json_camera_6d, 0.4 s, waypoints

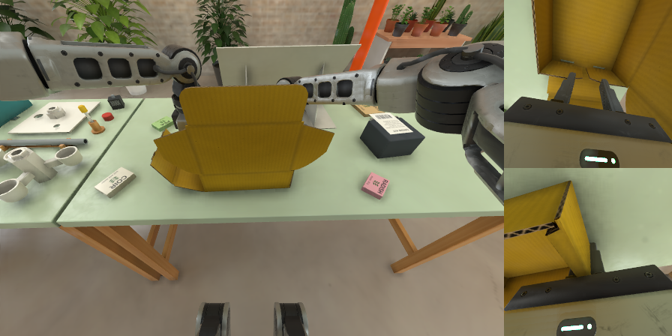R 98 -3 552, 2 87 49, 100 -5 4, 9. L -133 -45 502, 2 73 68, 6 68 -73, 46. Base. Head 0 48. Camera 426, 0 -67 -74
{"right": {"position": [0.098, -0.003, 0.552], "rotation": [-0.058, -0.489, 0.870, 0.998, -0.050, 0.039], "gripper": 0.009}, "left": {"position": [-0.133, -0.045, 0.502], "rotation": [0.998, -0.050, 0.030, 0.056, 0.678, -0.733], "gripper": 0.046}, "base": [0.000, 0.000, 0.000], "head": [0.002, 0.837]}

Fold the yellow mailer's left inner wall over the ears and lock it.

{"right": {"position": [0.094, 0.012, 0.565], "rotation": [-0.059, -0.466, 0.883, 0.998, -0.049, 0.041], "gripper": 0.008}, "left": {"position": [-0.137, -0.035, 0.513], "rotation": [0.998, -0.046, 0.042, 0.062, 0.663, -0.746], "gripper": 0.047}, "base": [0.000, 0.000, 0.000], "head": [0.000, 0.837]}
